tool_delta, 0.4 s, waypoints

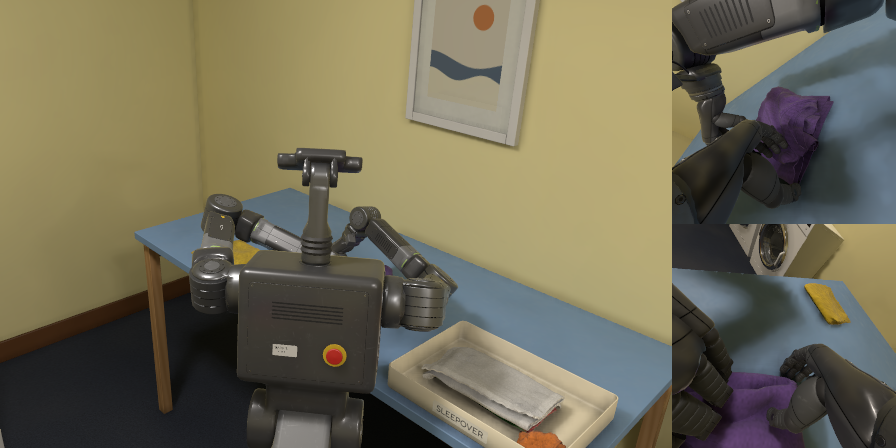R 29 917 1701, 13 99 -3, -95 13 29, 54, tips 15 12 124, 21 81 125, 4 81 125, -12 82 122, -28 84 110. L 64 917 1564, 6 99 13, -40 14 -90, 54, tips 15 -13 125, 21 -81 125, 4 -81 125, -13 -82 122, -28 -84 109. Base. Camera 1721, 1 40 92, 100 -3 0

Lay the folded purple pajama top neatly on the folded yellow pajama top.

R500499506500500500499t501501500i500500500m500500500r500500500l500500500 L500500508500500500501t500500500i500500500m500500500r500500500l500500500 B500500500
